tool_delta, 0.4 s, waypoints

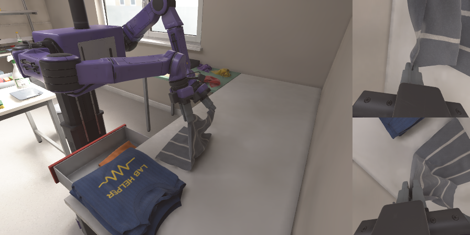R 48 379 644, 27 95 -15, -46 26 85, 11. L 182 456 870, 64 67 -37, -58 74 34, 3. Base. Camera 1416, 0 50 86, 100 0 0

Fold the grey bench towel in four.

R474455513500500509492 L500469525494500500502
